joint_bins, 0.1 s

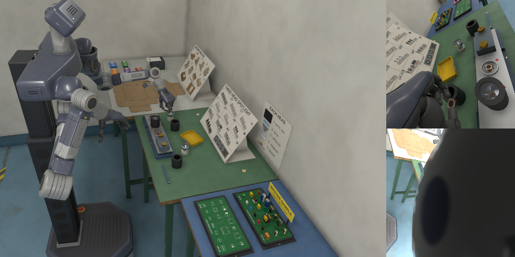R joints 98 64 -31 141 125 -108 0, 211 -231 367, 0 0 -100, 68 73 1, 96, tips 15 -12 123, 21 106 124, 4 106 125, -13 107 122, -28 104 102. L joints 69 47 -69 77 75 -76 -59, 492 319 111, 0 -1 -100, -59 81 -1, 10, tips 18 -29 106, 17 -64 108, 6 -45 66, -10 -41 59, -21 -41 53. Torso joints 658. Base. Camera 305 -1258 1106, 19 80 -57, 98 -18 7

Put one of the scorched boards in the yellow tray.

128 128 128 128 128 128 128 255 128 128 128 128 128 128 128 128 128 128 128 128 128 128 128 128 128 128 128 128 128 128 0 128 128 128 129 128 127 128 128 128 128 128 128 128 128 128 128 137 130 117
